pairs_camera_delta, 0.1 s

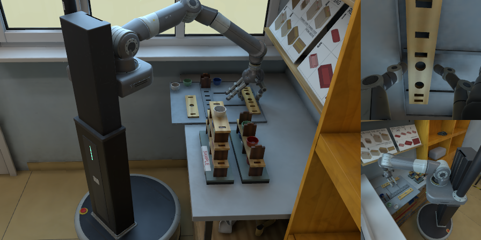R 377 -126 1872, -1 81 58, -100 2 -5, 58, tips 0 -42 176, 30 124 157, 0 39 178, -30 122 159. Base. Camera 1015, 1 -82 -58

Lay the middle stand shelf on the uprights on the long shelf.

position x=+0 y=+0 z=+0 grip=-7 thumb thumb_x=+0 thumb_y=+5 thumb_z=+0 index index_x=+0 index_y=+1 index_z=+0 middle middle_x=+0 middle_y=-5 middle_z=+0 ring ring_x=+0 ring_y=+3 ring_z=-3 | base forward=+0 left=+0 turn_left=+0.0
